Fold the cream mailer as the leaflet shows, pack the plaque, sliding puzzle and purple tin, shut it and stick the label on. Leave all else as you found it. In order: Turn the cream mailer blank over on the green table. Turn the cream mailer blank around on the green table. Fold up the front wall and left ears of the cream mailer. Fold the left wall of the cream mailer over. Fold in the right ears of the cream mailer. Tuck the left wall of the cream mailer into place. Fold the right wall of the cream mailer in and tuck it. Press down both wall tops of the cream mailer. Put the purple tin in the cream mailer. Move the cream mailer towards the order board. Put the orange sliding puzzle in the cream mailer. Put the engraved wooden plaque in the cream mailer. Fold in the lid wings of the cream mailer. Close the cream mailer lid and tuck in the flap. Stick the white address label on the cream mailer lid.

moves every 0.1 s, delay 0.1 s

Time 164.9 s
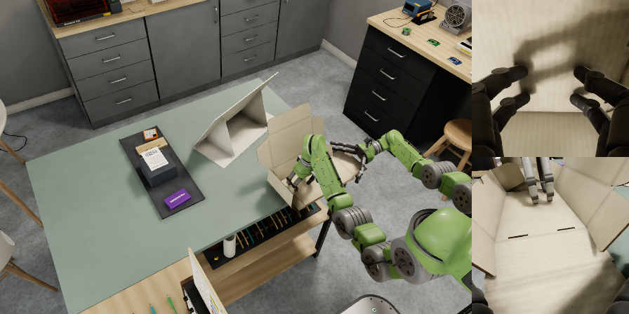C548 R617794510409522466465500594126t518400627i518603628m482603628r482397629e687754460 L570797485494599509416500446050t519533646i518467645m482467647r482533646e596748407

Rt500499500
Lt499500501i500499503
Lt499500502
hold
R498500501 Li500498503
Lt499499501
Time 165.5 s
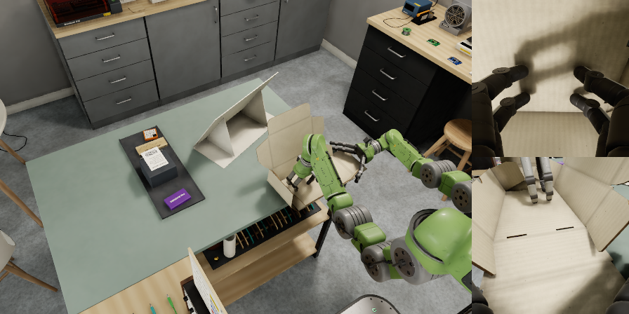C548 R617794510409522466465500594126t518399627i518603628m482603628r482397629e687753461 L570797485494599509416500446050t519533647i518468646m482467647r482533646e596748407

R497501501
hold
Li500497503
hold
R494500498500499500500
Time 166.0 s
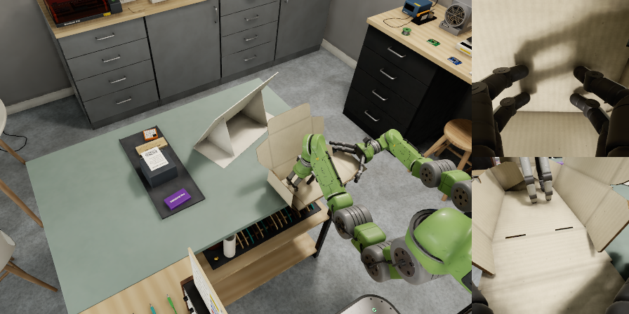C548 R617794510409522466465500594126t518399627i518603628m482603628r482397629e687753462 L570797485495599509416500446049t518533647i518468646m482467647r482533646e595748408

R485500494500497500500
R478500489500495500500
R474501486500495500500 Li500496502
R474501484500495500500t501501500
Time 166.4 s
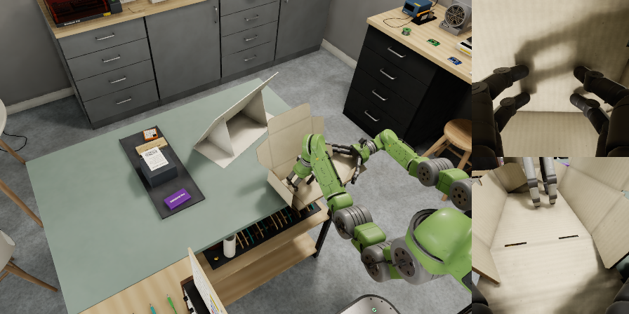C548 R611794507411522461460500592126t518399627i518603628m482603628r482397629e684752462 L570797485495599509416500446049t518533647i518468647m482467647r482533646e595748407

R474501482500496499500
R476500484500496499500
R480500486500496499500 Li500495502
R486500491500496500500i500499501
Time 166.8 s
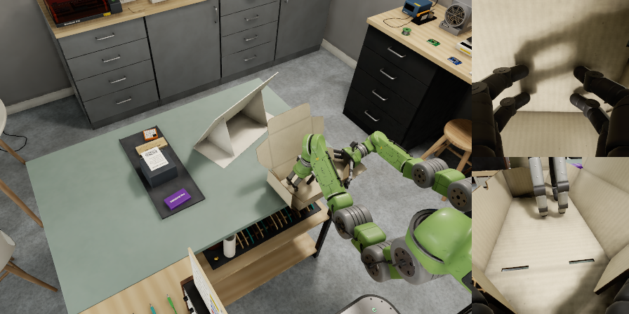C548 R602794501413522455454500589126t519399627i518604627m482603628r482397629e679752461 L570797485495599509416500446049t518533647i518468646m482467647r482533646e595748407

hold
R493501497i500496503 Lt499498500
Li500493503
Ri500496503
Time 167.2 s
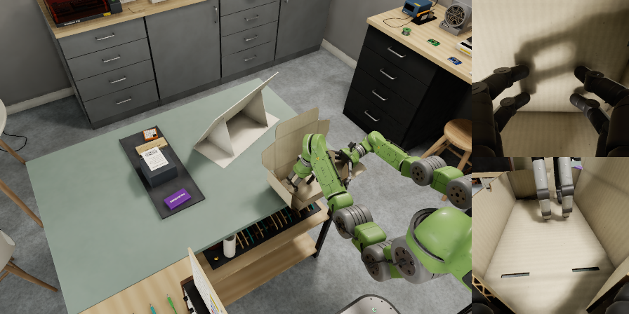C548 R600794499414521453452500588126t519400627i518604627m482603628r482397629e677750462 L570797485494599508416500446049t519534647i518469646m482467647r482533646e595748408

Rt499500500 Lt499497500
Ri500497502 Li500493503
Rt500501501i500499501m500493504r500507504 Li500492503
R496501498m500487508r500513508
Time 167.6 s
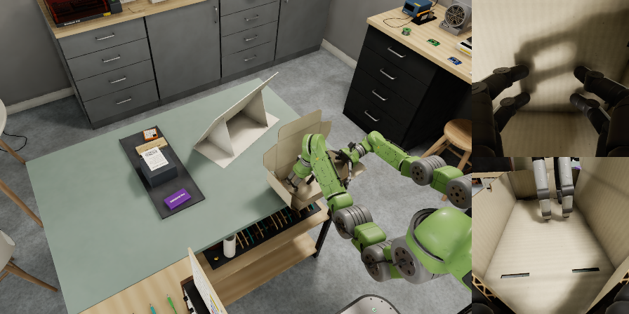C548 R600794499415521452451500587126t518399627i518602629m482603629r482398629e677750463 L570797485495599509416500446049t518534647i518468646m482467647r482533646e595748407

R497501498i500501499m500488507r500512507
R498500499m500488507r500498499 Li500492503
R499500500t500502502i500497503m500501500r500500501
R500500500t500505504i500494505m500497502r500506504
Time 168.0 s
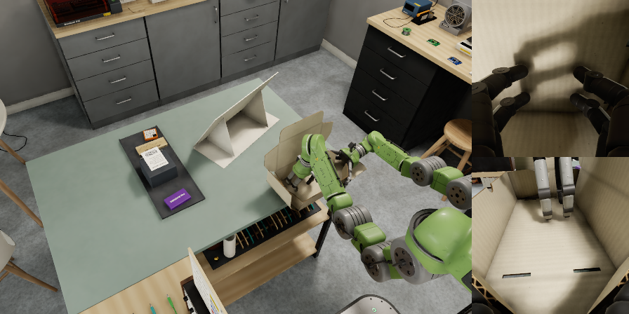C548 R601794499415521452451500587126t518399627i518602629m482592635r482404633e677750462 L569797485495599509416501446050t518533646i518467646m482467647r482533646e595748407

R500500500i500493505m500496502r500509505
R501500501m500494503r500506503
Rt500503502i500496503m500494503
Rm500494504 Lt499499501
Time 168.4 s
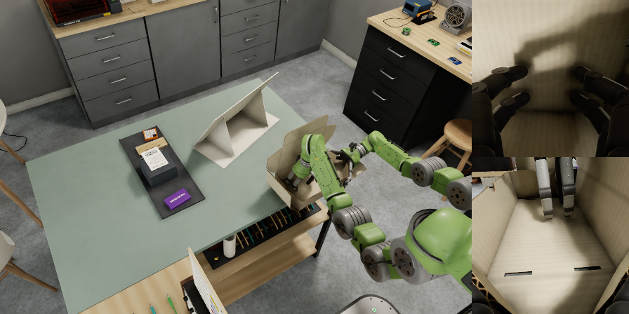C548 R601794499415521452451500587126t518403630i518598632m482592635r482409636e678751462 L569797485495599509416501446050t518532646i518467646m482467647r482533646e595748407

Ri500500501
Rm500494504 Li500493503
R499500500
Lt499500501
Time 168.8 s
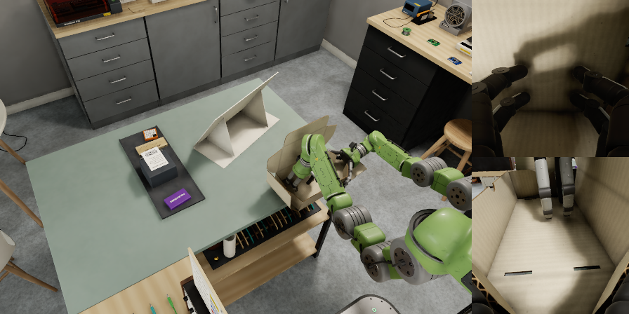C548 R601794499415522453452500587126t518404631i518599632m482591636r482409636e678751462 L569797485495599509416501446049t518532647i518467646m482467647r482533646e595748407

hold
Rm500493503
Ri500499500
Rm500493504 L501513497t500498500i500500501m500502500r500499500
L501504497t500490498i500513497m500513497r500487497
L501487497t500480494i500528492m500527492r500473492
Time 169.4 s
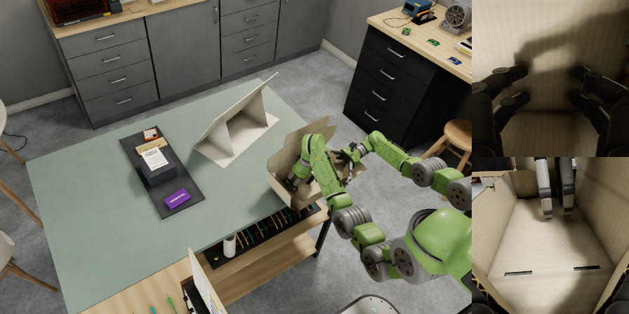C548 R601794499415522453452500587126t518404631i518598632m482590636r482409636e678751462 L569797485495600509416501446049t518532647i518467647m482468647r482533646e595748407

Ri500501500 L501464497t500471489i500541483m500538484r500462484
Rm500496502r500504502 L499446492504500497500t500506502i500493503m500492503r500508503
L496445482507499490500
L492453475509498485500
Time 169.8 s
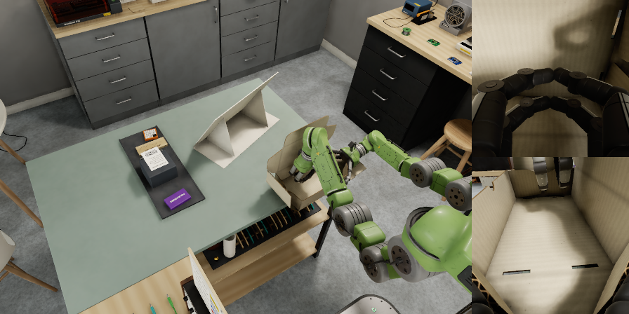C548 R601794500415522453452500588126t518404631i518599632m482588637r482409635e678752461 L569785484496599510416503446000t518511641i518496638m482493639r482507639e595744407

R500499498i500499500 L494473482506499489500i500489502
hold
Rm500495503 L500500499
Ri500501499r500503502
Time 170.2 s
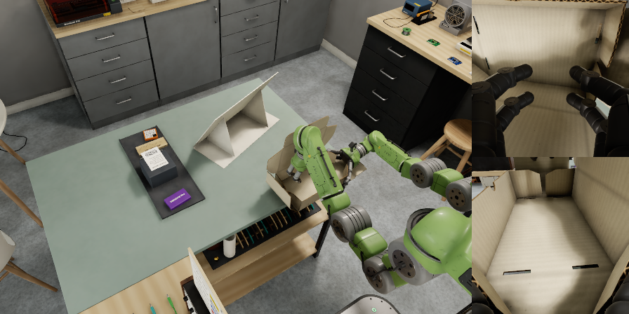C548 R601794499415522453452500588126t518405631i518598632m482589637r482410636e678751461 L568773478510598519418519446041t518529647i518471647m482472647r482529647e591740401

hold
hold
R501498497t500499499 L496485486505499492500
R502498497 L491472473510497483500
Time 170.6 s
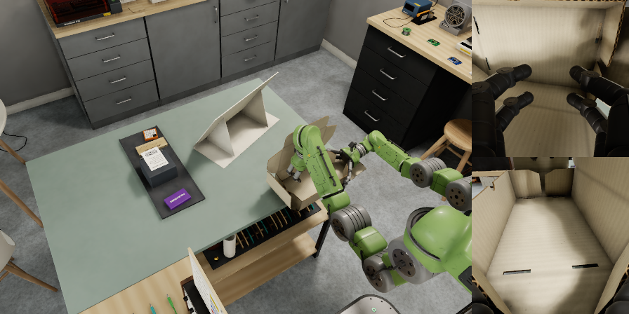C548 R601794500415522453452500588126t518405631i518599631m482589637r482409636e678751461 L568773478510598518418519446042t518529647i518471647m482472647r482529647e591740401

R501498496 L481468462513496478500
Rm500496502 L473473457514495477500
R500499498t500501501 L467477455514494477500
L465483456514494478500
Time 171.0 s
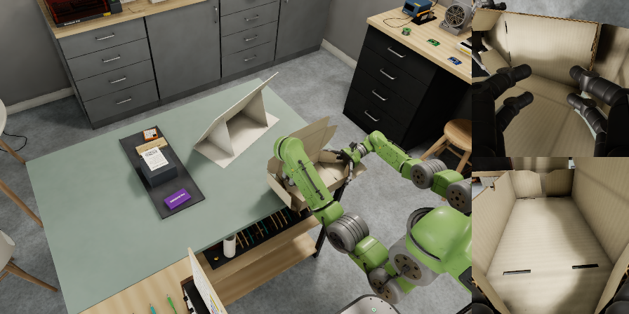C548 R602794499415522453452500588126t518404630i518599631m482589637r482409636e679752460 L561761465534587535430548447042t518529647i518471647m482471647r482529647e584736388

L465498459514494480500
L467514464514494482500
Rr500504503 L471530471513495485500
L476541478511496489500
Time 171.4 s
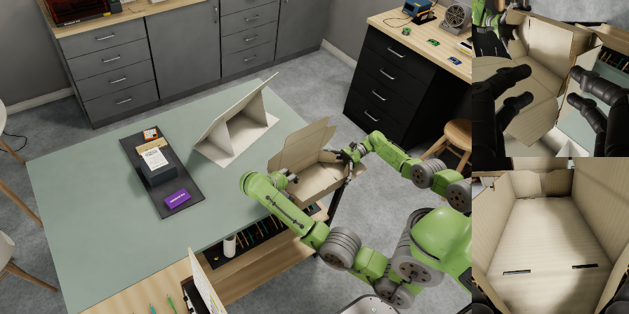C548 R602794499415522453452500588126t518404631i518599631m482589637r482409635e679752460 L547759450553566554453575454042t518529647i518471647m482471647r482529647e577736376

L486549489506499494500
L498549500502501499500
L511527508
L520501513498501502500t500503500i500498500m500497500r500502500e510508504
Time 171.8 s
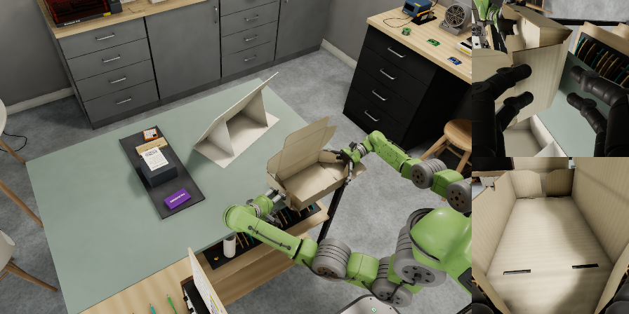C548 R601794499415522453452500588126t518404631i518599631m482589637r482409636e679752460 L540778445559553561463585462042t518529647i518471647m482471647r482529647e573746373

Rt500499499 L526485518495503505500i500497500r500503500e512500509
L529484521492505508500t500502500i500498500r500502500
L527487521490506511500t500504500i500495500m500496500r500504500
L524493519488506512500t500502500i500496500m500497500r500503500
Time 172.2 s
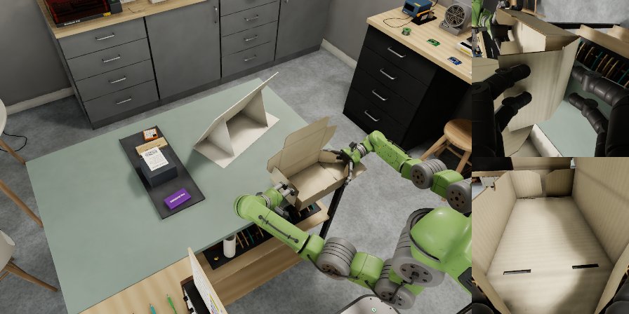C548 R602794499415522453452500588126t518404630i518599631m482589637r482409636e679752460 L549776452557561555456579458046t518531647i518469647m482469647r482531647e578747375

Rt500500501r500503502 L520498516488505513500t500505500i500492500m500495500r500505500
L517502514488505514500t500502500i500495500m500498500r500502500
L514506511487505515500t500505500i500491500m500494500r500506500
L511509508487504516500t500502500i500494500m500497500r500503500
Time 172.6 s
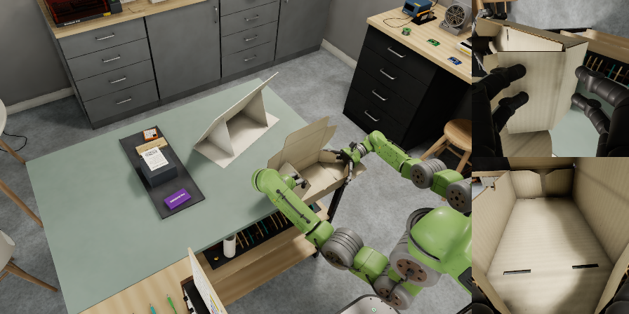C548 R602794499415522453452500588126t518403630i518599631m482589637r482409636e679752460 L558776459547579539439561450056t518536647i518464647m482465647r482535647e582744382

L508511506487504517500t500505500i500491500m500495500r500505500
L507511505488504516500
L504507502492503511500r500503500
L502503500i500501500m500497500
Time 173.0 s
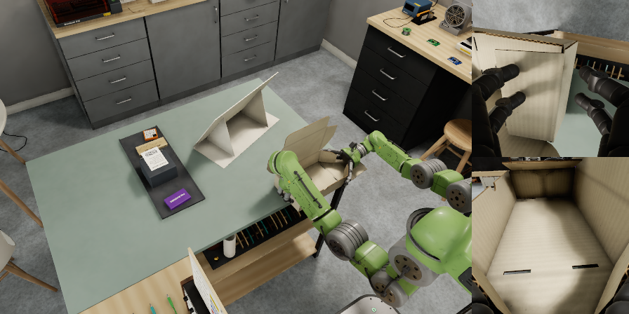C548 R602794499415522453452500588126t518403631i518599631m482589637r482409636e679752460 L561780461529593521424536446068t518540647i518456647m482461647r482539647e587743388

Li500504500
hold
Li500503500m500498500
hold
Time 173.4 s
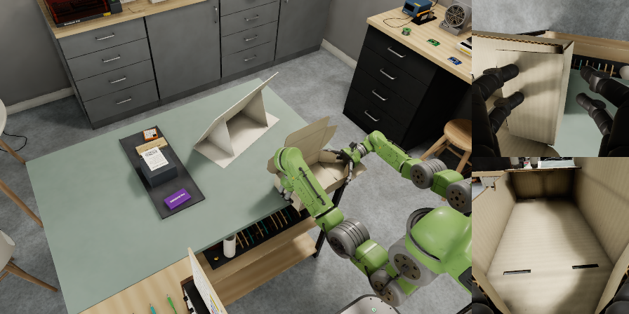C548 R602794499415522453452500588126t518403631i518599631m482589637r482409636e679752460 L561781461525595518422531446067t518541647i518458647m482459646r482541647e588743389

L501503499497501503500t500498500i500502500m500502500r500498500
L502508499493501509500t500494499i500508499m500508499r500492499
L503512500491502513500t500487498i500518497m500519497r500482497
L504513501492502512500t500478495i500532492m500534492r500468492
